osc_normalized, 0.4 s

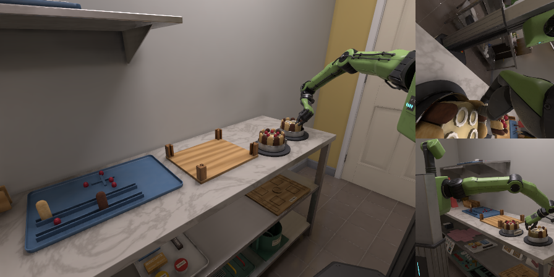R 336 -552 916, 53 26 -81, -47 88 -3, 1, tips 16 36 124, 16 58 126, 6 45 63, -10 43 56. Base. Camera 518 692 1323, 26 -88 -39, -96 -27 -3

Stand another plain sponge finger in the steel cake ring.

[0.000, 0.000, 0.000, 0.000, 0.000, 0.000, 0.89, -0.001, -0.017, 0.001, -0.002, 0.017, 0.002, 0.000, 0.000, 0.007, 0.000, -0.007, 0.006, 0.000, 0.000, 0.000]
